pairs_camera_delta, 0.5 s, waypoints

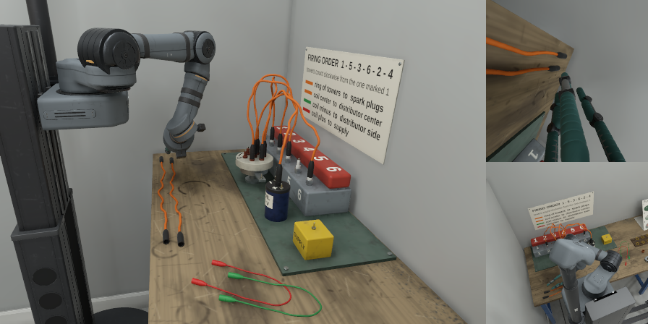R -263 -57 1288, -27 16 95, -91 -37 -19, 43. Base. Camera 515, 3 -93 -37

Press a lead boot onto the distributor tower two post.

position x=-9 y=+35 z=-6 rotation rx=-5.0 ry=+3.7 rz=+2.8 | base forward=+0 left=+0 turn_left=+0.0
